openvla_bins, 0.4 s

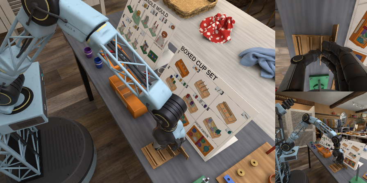R 122 214 858, 10 56 82, 86 -47 22, 0, tips 0 -11 175, 30 9 178, 0 9 177, -30 10 177. Base. Camera 863, 0 -61 -80

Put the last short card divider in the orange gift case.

128 123 121 128 128 128 0 128 130 127 128 126 128 128 126 128 128 126 127 128 128 128
